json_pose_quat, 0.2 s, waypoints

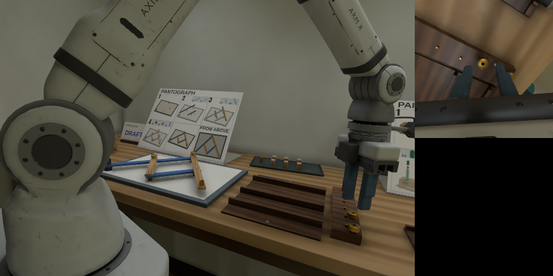R 516 -234 845, 0 0 -100, -61 -79 0, 36. Camera -25 -360 1038, 68 71 -18, 73 -68 5
{"arm": {"position": [0.516, -0.234, 0.845], "rotation": [0.001, -0.947, 0.322, 0.002], "gripper": 0.036}}

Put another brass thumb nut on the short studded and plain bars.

{"arm": {"position": [0.518, -0.233, 0.823], "rotation": [0.000, -0.947, 0.322, 0.002]}}
